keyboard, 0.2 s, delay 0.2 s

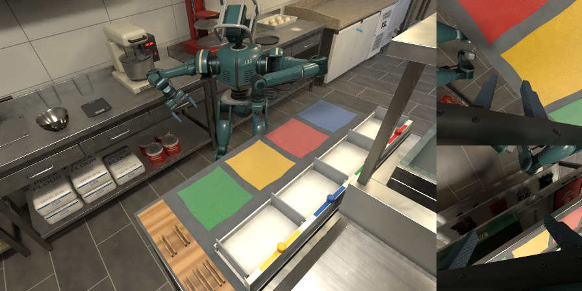R -241 736 1146, 51 86 -9, 75 -39 53, 110. L 135 725 1007, 1 100 0, -20 0 -98, 40. Base. Camera 876, -6 65 75, 100 9 0

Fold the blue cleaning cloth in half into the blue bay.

R> d21 r1 s11 i8 e10
